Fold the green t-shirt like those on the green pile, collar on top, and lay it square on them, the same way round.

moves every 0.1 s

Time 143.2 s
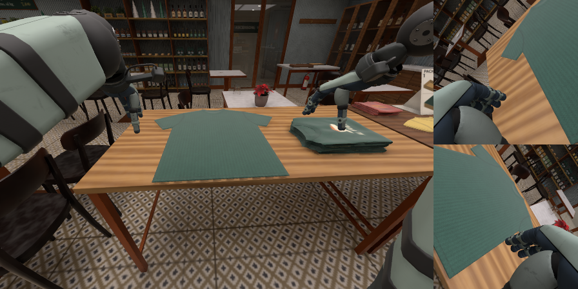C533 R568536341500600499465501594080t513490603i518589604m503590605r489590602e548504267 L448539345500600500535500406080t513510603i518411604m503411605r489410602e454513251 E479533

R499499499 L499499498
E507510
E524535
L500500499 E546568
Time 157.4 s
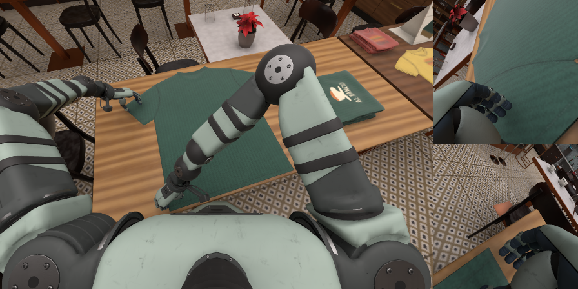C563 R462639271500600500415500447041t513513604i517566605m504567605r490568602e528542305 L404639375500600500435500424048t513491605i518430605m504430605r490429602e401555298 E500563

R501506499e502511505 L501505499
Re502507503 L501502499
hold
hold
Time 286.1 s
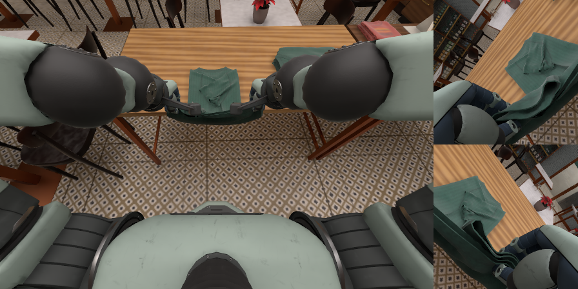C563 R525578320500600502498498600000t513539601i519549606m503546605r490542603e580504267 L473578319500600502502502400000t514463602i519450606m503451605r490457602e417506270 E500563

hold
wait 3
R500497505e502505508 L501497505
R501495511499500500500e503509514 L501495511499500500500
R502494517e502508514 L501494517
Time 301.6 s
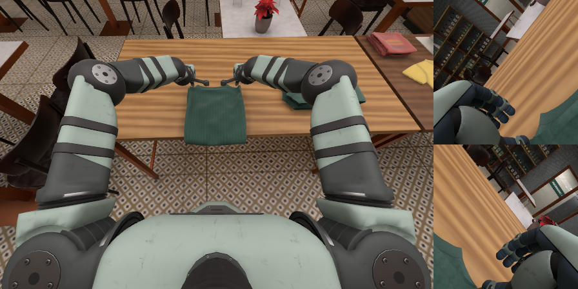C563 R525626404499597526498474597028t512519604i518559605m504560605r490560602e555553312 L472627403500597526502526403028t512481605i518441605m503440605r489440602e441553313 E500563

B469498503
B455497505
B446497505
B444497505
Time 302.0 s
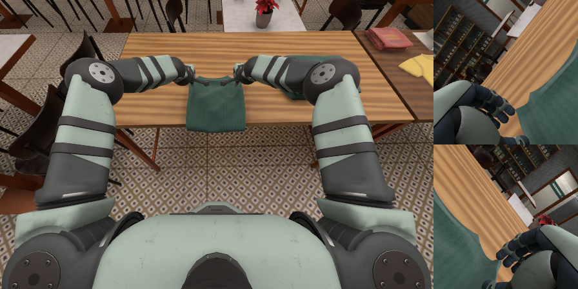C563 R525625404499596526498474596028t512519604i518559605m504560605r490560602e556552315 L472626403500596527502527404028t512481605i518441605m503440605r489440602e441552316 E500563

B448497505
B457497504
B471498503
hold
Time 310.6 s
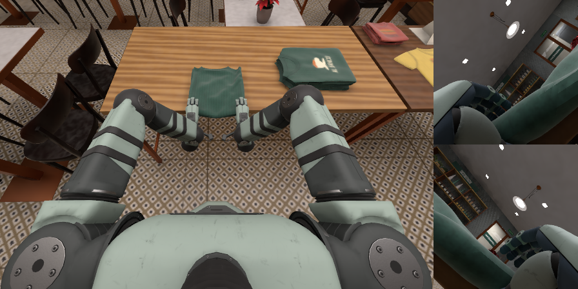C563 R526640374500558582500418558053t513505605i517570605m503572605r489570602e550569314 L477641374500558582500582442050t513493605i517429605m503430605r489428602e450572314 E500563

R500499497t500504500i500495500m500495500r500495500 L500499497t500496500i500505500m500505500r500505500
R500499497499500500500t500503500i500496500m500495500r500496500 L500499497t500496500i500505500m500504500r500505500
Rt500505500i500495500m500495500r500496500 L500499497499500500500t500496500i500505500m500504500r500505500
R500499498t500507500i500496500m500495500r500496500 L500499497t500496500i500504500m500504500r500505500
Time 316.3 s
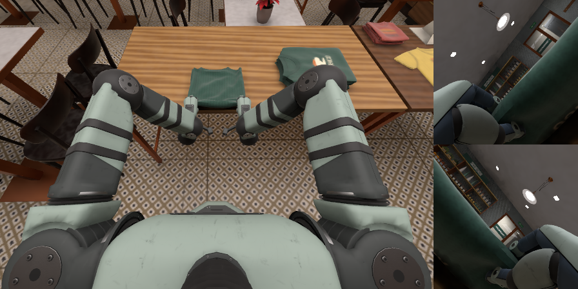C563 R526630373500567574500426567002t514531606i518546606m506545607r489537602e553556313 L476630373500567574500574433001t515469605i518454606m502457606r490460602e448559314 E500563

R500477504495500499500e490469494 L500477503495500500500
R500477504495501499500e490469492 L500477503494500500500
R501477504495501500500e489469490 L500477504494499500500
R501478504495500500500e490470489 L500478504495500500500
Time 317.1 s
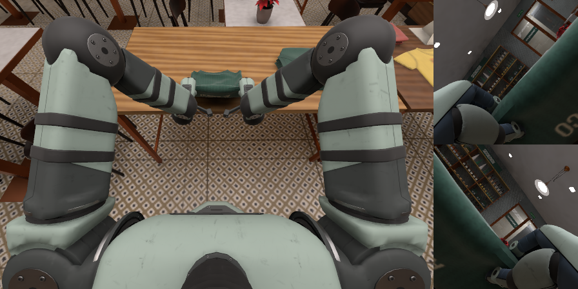C563 R526614377501577563500437577002t514531606i518546606m506545607r489537601e548533306 L476614377500577563500563423001t515469605i518454606m502457606r490460602e453533306 E500563

R500487502497500500500 L500486502497500500500
R500492501 L500492501
hold
Lm502512493
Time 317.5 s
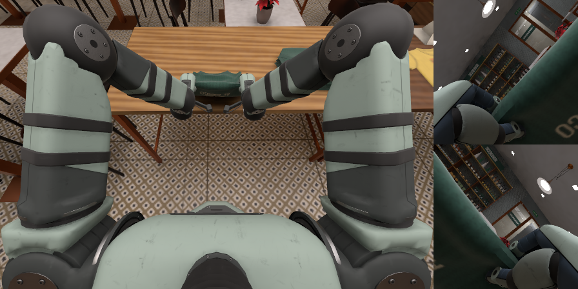C563 R526611378500579562500438579002t514531606i518546606m506545607r489537601e548529303 L476611378500579562500562421001t515469605i518454606m502457606r490460602e452529304 E500563

L500499499
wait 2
R500499498 L500499498
R500499498 L500499498
hold
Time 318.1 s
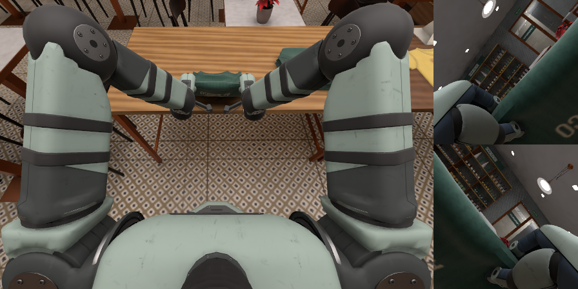C563 R526611378500579562500438579002t514531606i518546606m506545607r489537601e548529303 L476611378500579562500562421001t516469605i518454606m504457606r490461602e452529304 E500563

R499499498
hold
hold
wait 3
R501494501498500500500 L500494500498500500500
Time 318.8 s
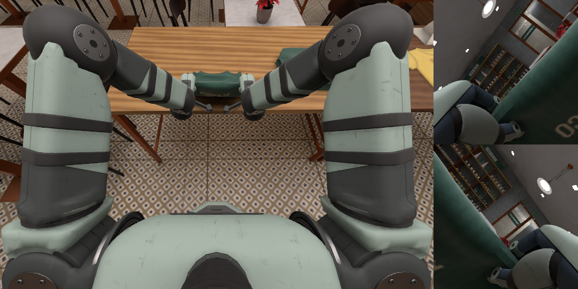C563 R526611378500579562500438579002t514531606i518546606m506545607r489537601e548529303 L476611378500579562500562421001t516469605i518454606m504457606r490461602e452529304 E500563

R501488503496500500500 L500488502496500500500
R500483504495501500500 L500483503495500500500
R500483504494501500500 L501482504494500500500
R500481505494500500500 L500481505494500500500
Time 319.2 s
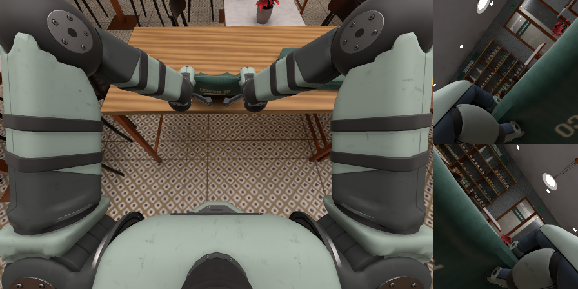C563 R526606379501583556500444583002t514531606i518546606m506545607r489537601e549524300 L477606379500583556500556417001t516469605i518454606m504457606r490461602e451524300 E500563

R501480506494500500500 L500480505493500500500
R500479506493500500500 L500479505493500500500
R500477506492500500500 L500477506493500499500
R500475506492501500500 L500476505492500499500
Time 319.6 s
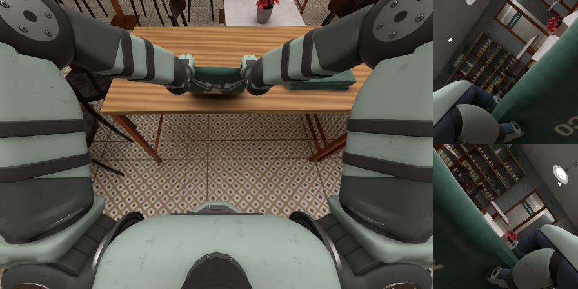C563 R526598382500588547500453588002t514531606i518546606m506545607r489537601e552518295 L476597382500588547500547412001t516469605i518454606m504457606r490461602e448518296 E500563

R500475506492501500500 L500475505491500500500
R500474506491500500500 L501474505491500500500
R500474505491500500500 L500473506491500500500
R500473506491500500500 L500472506492500500500
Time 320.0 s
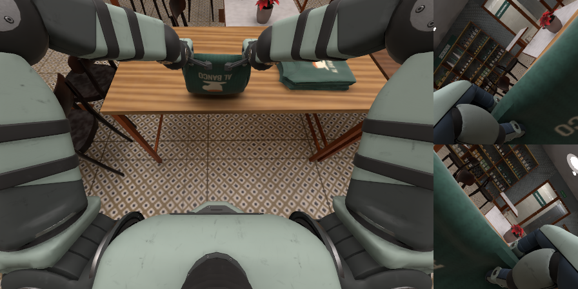C563 R526587384500593536500464593002t514531606i518546606m506545607r489537601e553514291 L477587384500593535500535407001t516469605i518454606m504457606r490461602e446514292 E500563

R500473506491500500500 L499472506492500500500
R500472506491500500500 L499472506491500500500
R500473505492501500500 L500472505491500500500
R500473505492501500500 L500473504491500500500
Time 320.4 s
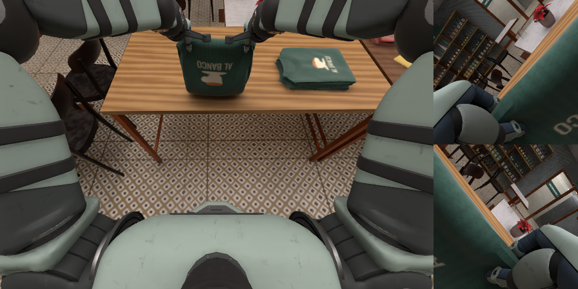C563 R526576387500597524500476597002t514531606i518546606m506545607r489537601e552512289 L476576387500597523500523403001t516469606i518454607m504457606r490461602e447512290 E500563

R500473504492500499500 L500473503491500500500
R500473502492500499500 L500473502492500500500
R500474500493500500500 L499474501493500500500
R500475499494500500500 L499476499495500500500
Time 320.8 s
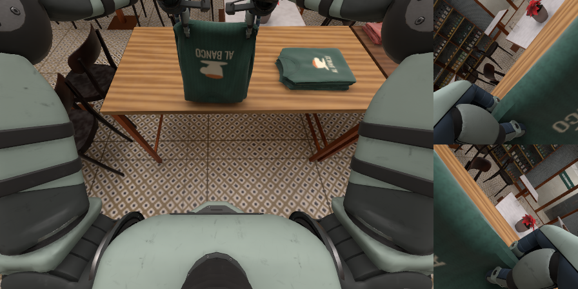C563 R526565388500599512500488599002t514531606i518546606m506545607r489537601e549512289 L477565388500599512500512401000t517468605i518454607m504457606r490461602e451512290 E500563

R500476499495500500500 L500477499495500500500
R499478498496500500500 L500478498496500500500
R499480498496501500500 L500479498496500500500
R500481498496501500500 L499480498496500500500
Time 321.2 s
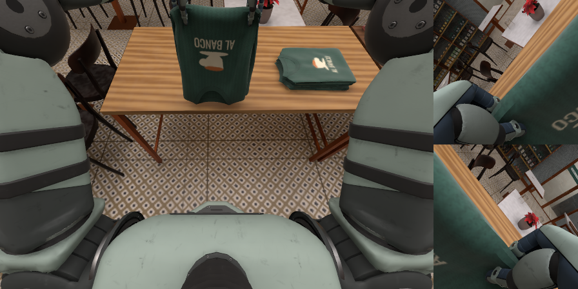C563 R526556387500600505500495600002t514531606i518546606m506544607r489537601e545513290 L477556388500600505500505400000t517468605i518454607m504457606r490461602e454513291 E500563

R500482498496500500500 L500482497496500500500
R501484497497500500500 L499484497497500500500
R500486497498500500500 L500487497498500500500
R500491497 L499492497
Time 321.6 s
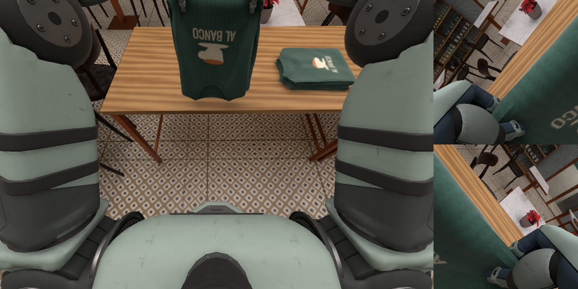C563 R526549387500600501500499600002t514531606i518546606m506544607r489537601e542515291 L477549387500600501500501400000t517468605i518454607m504457606r490461602e458515292 E500563

hold
hold
hold
hold
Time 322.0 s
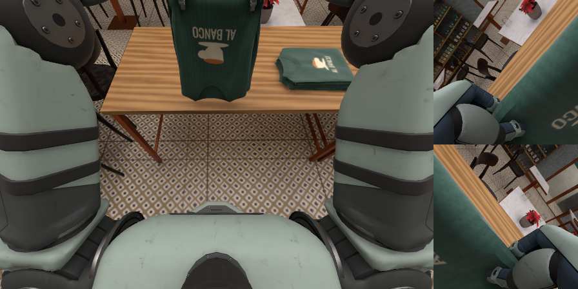C563 R526549387500600501500499600002t514531606i518546606m506544607r489537601e542515291 L477549387500600500500500400000t517468605i518454607m504457606r490461602e458515292 E500563

L500499498
hold
hold
hold
hold
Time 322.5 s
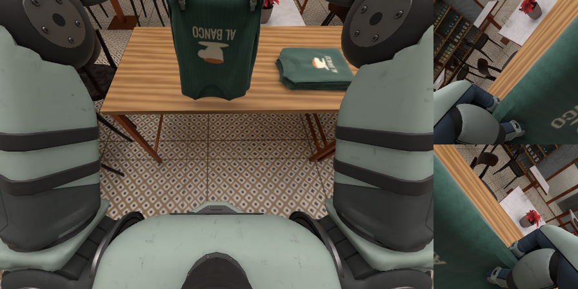C563 R526549387500600501500499600002t514531606i518546606m506544607r489537601e542515291 L477548387500600501500501400000t517468605i518454607m504457606r490461602e458515292 E500563

hold
hold
hold
hold
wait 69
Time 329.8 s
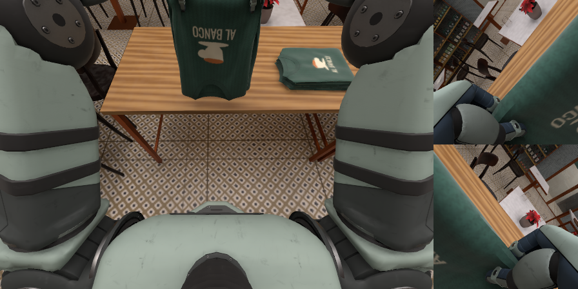C563 R526549387500600501500499600002t514531606i518546606m506544607r489537601e542515291 L477548387500600500500500400000t517468605i518453607m504457605r491462601e458515292 E500563

hold
hold
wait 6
R499499493499502500500 L498499496499501500500
R497499488498503500500 L497499494499503500500
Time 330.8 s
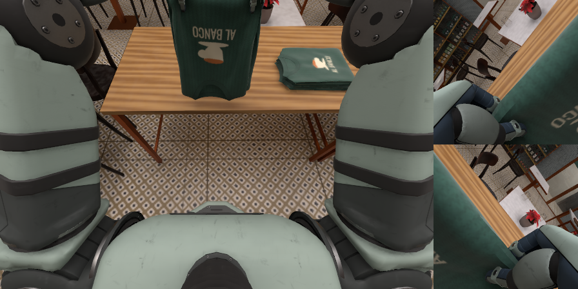C563 R526549386500600500501500600002t514531606i518546606m506544607r489537601e542514291 L476549386500600500499500400000t517468605i518453607m504457605r491462601e458515292 E500563

R495499483498504500500 L495499491499505500500
R494499481498505500500 L494498490499505500500
R494498479498507500500 L494498489499506500500
R493499478498507500500 L494499489499507500500
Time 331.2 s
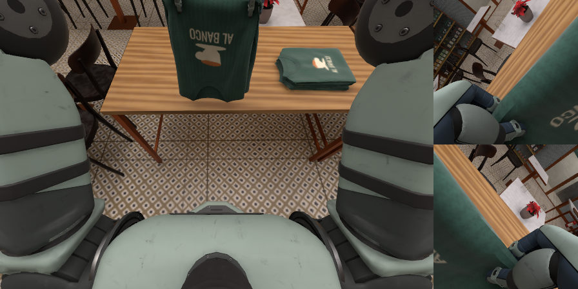C563 R524548379500600497508503600002t514530606i518546606m506544607r489537601e540510286 L474548383500600498492498400000t517468605i518453607m504457605r491462601e454512289 E500563

R493499476497507500500 L493499488499507500500
R492499474497508500500 L493499487499508500500
R491498472496509500500 L493498486499509500500
R490498470496509501500 L493498485498509500500
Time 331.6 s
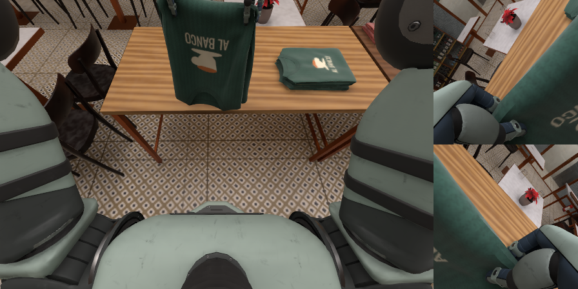C563 R520548369499600493520507598002t514530606i518546606m506545607r489537601e538506280 L471548379499600497480497402000t517468605i518453607m504457605r491462601e447508286 E500563

R490499469496510501500 L493499484498509500500
R490499469496510501500 L493499484498510500500
R489499469496510501500 L493499484498510501500
R488499468496510501500 L493499484498510501500
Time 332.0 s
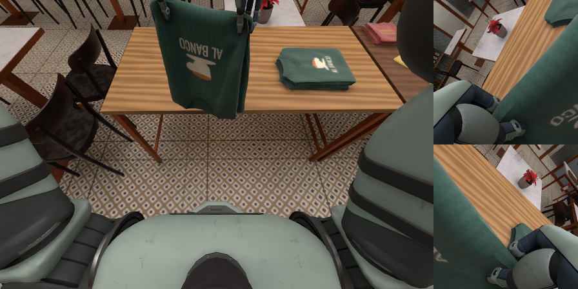C563 R515548356496599487533513593002t514530606i518546606m506545607r489537601e535503273 L468548373498600494467494406000t518468605i518453607m504458605r491462601e441506282 E500563

R488499467496510501500 L494498484498510501500
R488499467497510502500 L495498484498510501500
R488499468497511502500 L495498483499510501500
R488499469496510502500 L495499483499510500500
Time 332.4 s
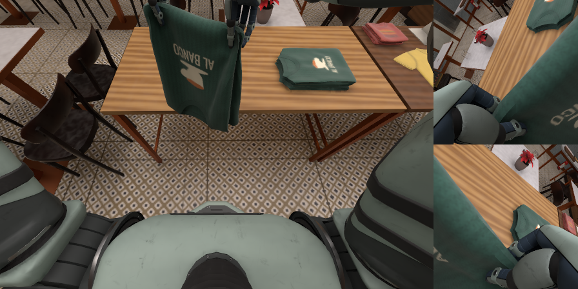C563 R509548343491598484546519587002t514530606i518546606m506545607r489537601e533501266 L465548367496600493453491412000t518468605i518453607m504458605r491463601e436504278 E500563

R488499470496510502500 L495498484498510500500
R488499472497509502500 L495499485498509501500
R489499474497509502500 L497499485499509501500
R490499474497509502500 L498498486499509501500
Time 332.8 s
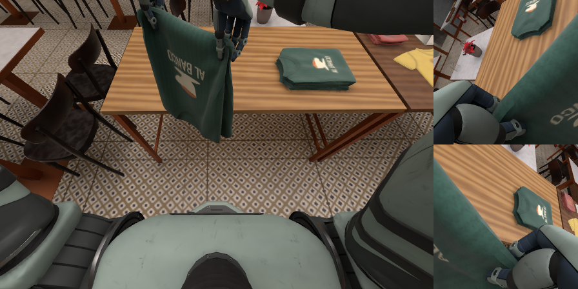C563 R503548331486597481557524579002t514530606i518546606m506545607r489537601e530500260 L463548360494599491442489420000t518468605i518453607m504458605r491463601e432503275 E500563

R490499476497508502500 L498498487499508501500
R491499478498507502500e496501498 L498499487499507501500
R492499480498506502500e496502501 L498499488499506501500
R493500482498505502500e496502501 L499499490499505501500
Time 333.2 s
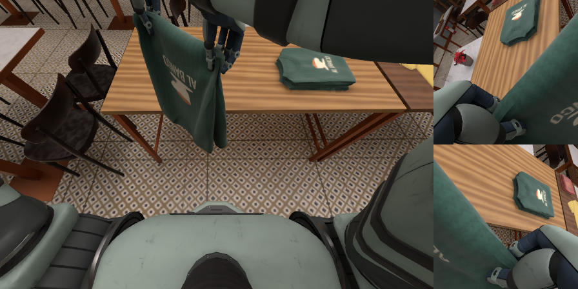C563 R498548322481596479564528571002t514530606i518546606m506545607r489537601e528500258 L462548356492599491434488426000t519468605i518453607m504458605r491463601e429502272 E500563

R494500485498505501500e495502501 L500499491499505501500
R496499488499504501500e495502501 L500499492499504501500
R498499492e496502501 L500499495
R500500496499501500500e498502501
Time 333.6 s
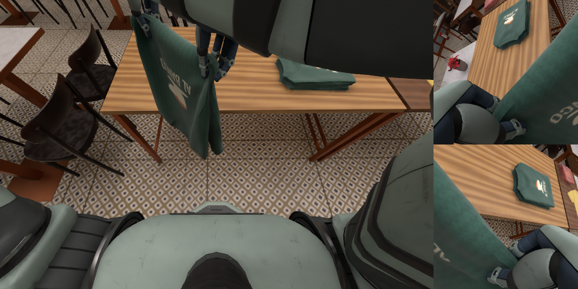C563 R496547318478595479567530567002t514530606i518546606m506545607r489537601e527500258 L461547353490599490430486430000t519468605i518453607m504458605r491463601e429502271 E500563

Re498500501
hold
hold
Lt500460475
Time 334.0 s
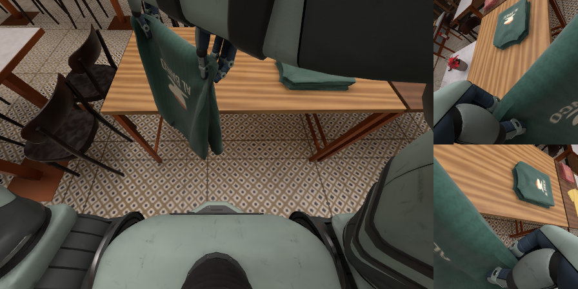C563 R496548318478595478568531567002t514530606i518546606m506545607r489537601e527500258 L461548353490599490430486430000t519468605i518453607m504458605r491463601e429502271 E500563

hold
R502500499
R503500500 L502499499
hold
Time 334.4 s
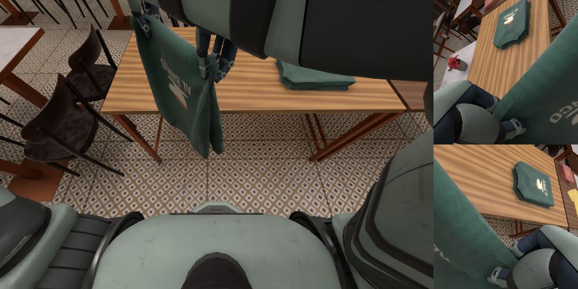C563 R496548318478595478568531567002t514530606i518546606m506545607r489537601e527500258 L461548353490599490430486430000t519467605i518453607m504458605r491463601e429502271 E500563

R502499499
hold
hold
hold
hold
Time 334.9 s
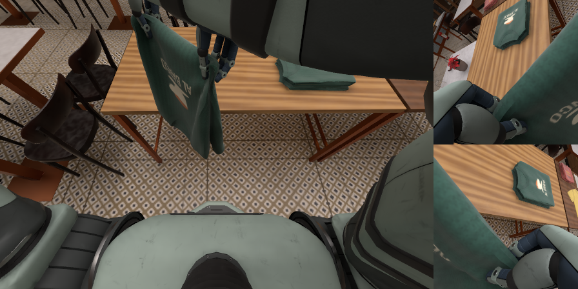C563 R496548318478595478568531567002t514530606i518546606m506545607r489537601e527500258 L461548353490599490430486430000t519467605i518453607m504458605r491463601e429502271 E500563

B501500499
B504501496
B510503491
B517504485
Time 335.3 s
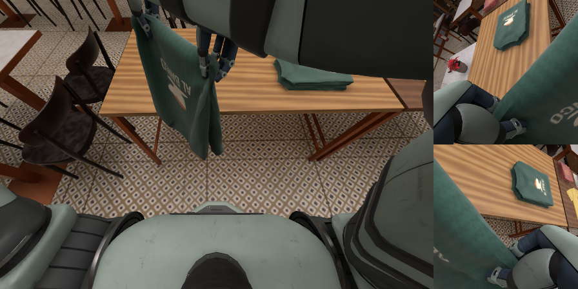C562 R496548318478595478568531567002t514530606i518546606m506545607r489537601e527500259 L461547354490599490430486430000t520467605i518453607m504458605r491463601e428502271 E500563

B523505479
B529506474
B535508469
B540509464
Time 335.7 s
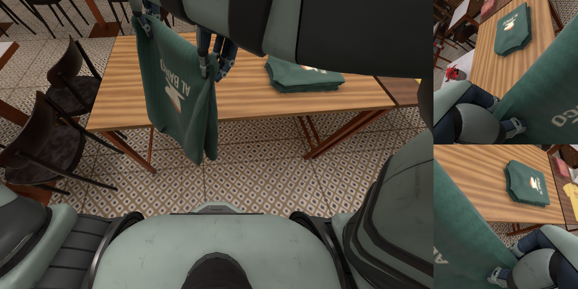C563 R496548318478595478568531567002t514530606i518546606m506545607r489537601e527500257 L461548354490599490430486430000t520467605i518452607m504458605r491463601e429502269 E500563

B544509460
B548510456
B552510453
L502500500 B555511450
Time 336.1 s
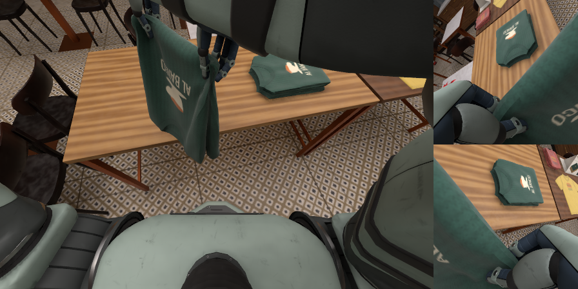C563 R496548318478595478568531567002t514530606i518546606m506545607r489537601e527500256 L461548354490599490430486430000t521467605i518452607m504458605r491464600e429502268 E500563

B558511447
B560512445
B561512445
B562512444
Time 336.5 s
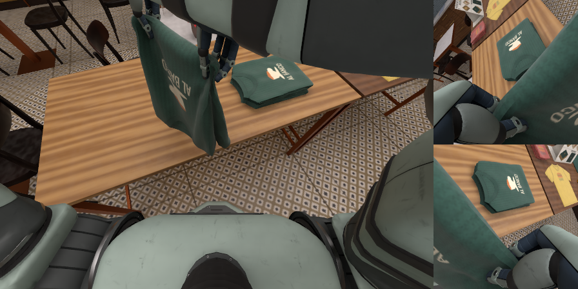C563 R496548318478595478568531567002t514530606i518546606m506545607r489537601e528500256 L461548353490599490430486430000t521466605i518453607m504458605r491464600e429502267 E500563

B562512444
B561512445
B560512446
B557511448
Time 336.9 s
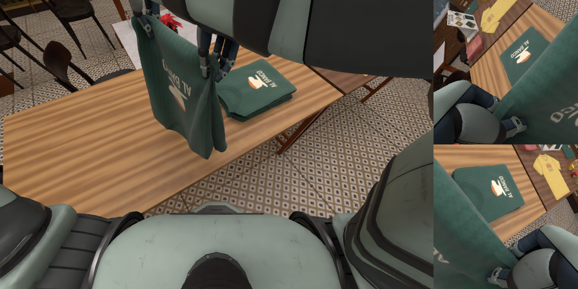C563 R496548318478595478568531567002t514530606i518546606m506545607r489537601e528500255 L462548353490599490430486430000t522466605i518453607m504459605r491464600e429502266 E500563

B555511450
B551510453
B548510457
B544509461
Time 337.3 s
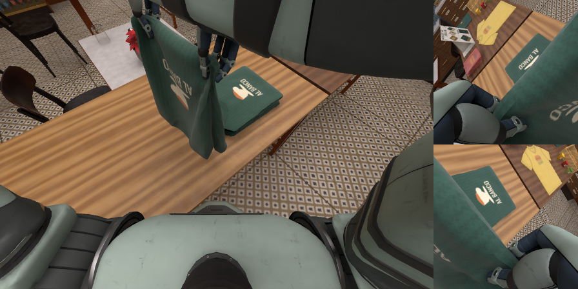C563 R496548318478595478568531567002t513530606i518546606m506545607r489537601e528500255 L461548353490599490430486430000t522466605i518453607m504459605r491464600e429502267 E500563

B539508465
B534507469
B528506474
B522505479
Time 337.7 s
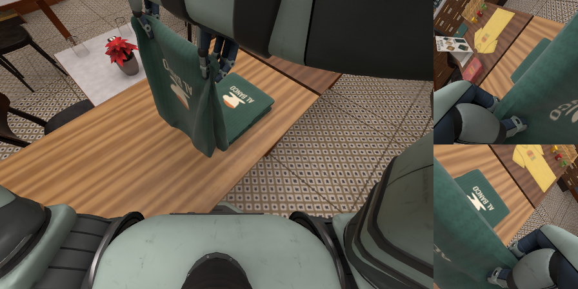C563 R496548317478595478568531567002t513530606i518546606m506545607r489537601e527500256 L461548353490599490430486430000t522466605i518453607m504459605r491464600e429502268 E500563

B516504485
B510503491
hold
hold
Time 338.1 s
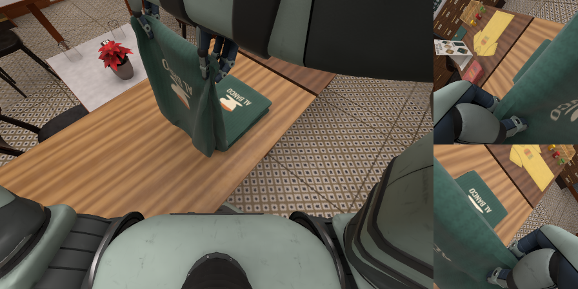C563 R496548317478595478568531567002t513530606i518546606m506545607r489537601e527500257 L461548353490599490430486430000t522466605i518453607m504459605r491464600e429502270 E500563

hold
hold
hold
hold
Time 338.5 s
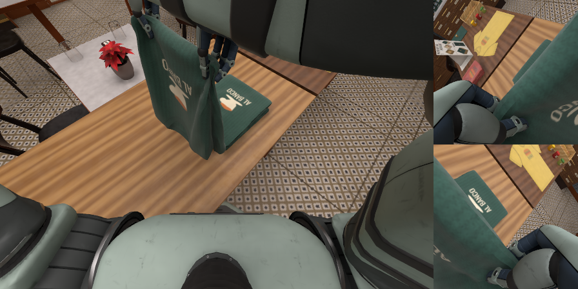C563 R496548318478595478568531567002t513530606i518546606m506545607r489537601e527500258 L461548353490599490430486430000t522466605i518453607m504459605r491464600e429502271 E500563

hold
hold
hold
hold
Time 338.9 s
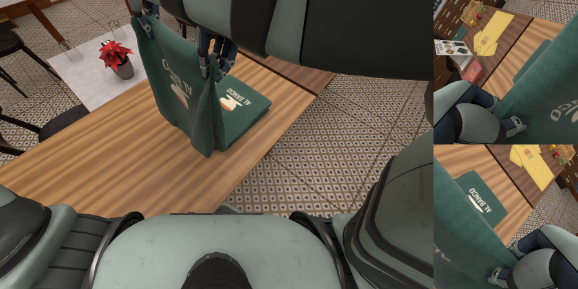C563 R496548318478595478568531567002t513530606i518546606m506545607r489537601e527500258 L461548353490599490430486430000t522466605i518453607m504459605r491464600e429502271 E500563

hold
hold
R501500499
hold
